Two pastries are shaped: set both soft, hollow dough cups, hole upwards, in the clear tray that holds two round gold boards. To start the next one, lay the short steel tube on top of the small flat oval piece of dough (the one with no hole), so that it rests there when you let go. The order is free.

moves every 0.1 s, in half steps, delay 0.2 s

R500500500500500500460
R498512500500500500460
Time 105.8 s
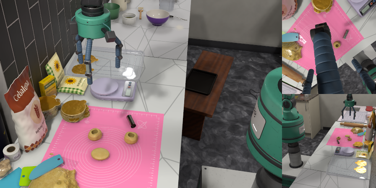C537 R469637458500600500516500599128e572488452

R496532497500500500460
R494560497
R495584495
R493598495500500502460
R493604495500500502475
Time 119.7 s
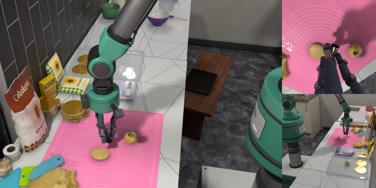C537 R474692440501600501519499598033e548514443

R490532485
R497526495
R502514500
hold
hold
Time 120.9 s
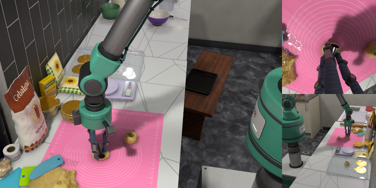C537 R470700432500600500519500598033e542521439

hold
R500494500
R500470500
R505446505500500500523
R531454522
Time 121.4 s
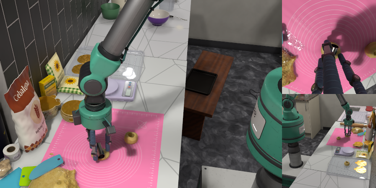C537 R470699432500600500519500598050e543519439

R559478542
R575494555
R577496557
R577498555
R572498552
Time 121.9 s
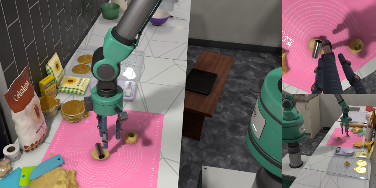C537 R481691440499600499519501598056e551511444

R557500540
R537500527
R518500513
hold
hold
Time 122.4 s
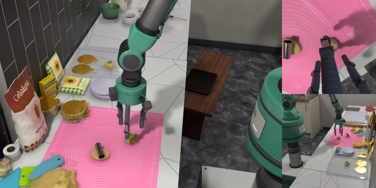C537 R497691451499600499519501598073e559505450

R500500500
R500504500
R500518500
R500534500
R500544500
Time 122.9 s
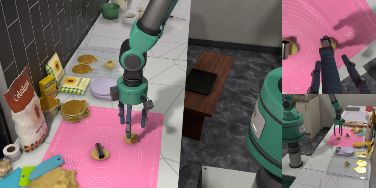C537 R498692452500600500519500598073e559505451

R498544500
R500536500
R500524500
R500512500
hold
